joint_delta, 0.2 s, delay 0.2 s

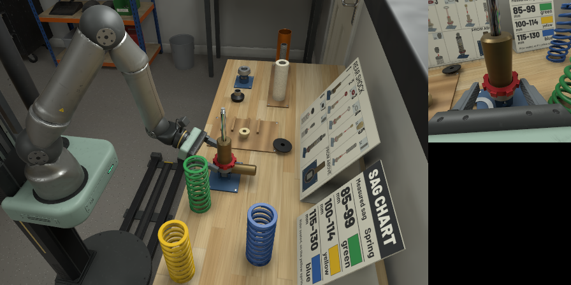R joints -29 35 8 138 -132 69 -9, 515 154 73, 93 -17 -33, -18 -98 0, 79. Torso joints 459. Camera 667 -542 800, -17 72 -68, 98 19 -4

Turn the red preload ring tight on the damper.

R514500491501478493505500
